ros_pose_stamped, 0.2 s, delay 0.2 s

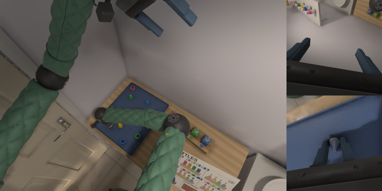R 651 91 20, 0 0 -100, 48 88 0, 29. L 659 -282 913, 0 -75 -67, 42 61 -68, 110. Base. Camera 335 -315 1169, 46 17 -87, 25 -97 -6
right_pose: {position: {x: 0.6509, y: 0.0907, z: 0.0198}, orientation: {x: -0.248, y: -0.969, z: 0.000, w: 0.000}}
right_gripper: {position: 0.0287}
left_pose: {position: {x: 0.6586, y: -0.2815, z: 0.9131}, orientation: {x: 0.195, y: 0.892, z: -0.399, w: 0.089}}
left_gripper: {position: 0.1100}
base: {forward: 0.0000, left: 0.0000, turn_left: 0.000}

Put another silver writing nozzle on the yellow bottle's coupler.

right_pose: {position: {x: 0.6509, y: 0.0901, z: 0.0230}, orientation: {x: -0.248, y: -0.969, z: -0.001, w: 0.000}}
right_gripper: {position: 0.0005}
left_pose: {position: {x: 0.6589, y: -0.2816, z: 0.9130}, orientation: {x: 0.195, y: 0.892, z: -0.399, w: 0.089}}
